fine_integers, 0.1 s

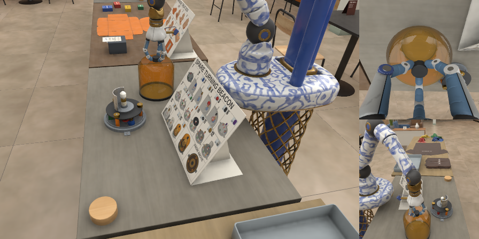R 451 -191 186, 0 0 -100, 47 88 1, 29, tips 0 -20 146, 19 11 146, -21 12 146. Base. Camera 634 984 722, -20 -77 -60, -97 23 4
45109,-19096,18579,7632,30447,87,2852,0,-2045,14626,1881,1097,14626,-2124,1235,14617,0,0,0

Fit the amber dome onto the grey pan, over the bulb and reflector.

45118,-19096,19055,7897,30379,87,1372,0,315,13353,-1017,-549,12642,931,-507,12676,-4,-2,0
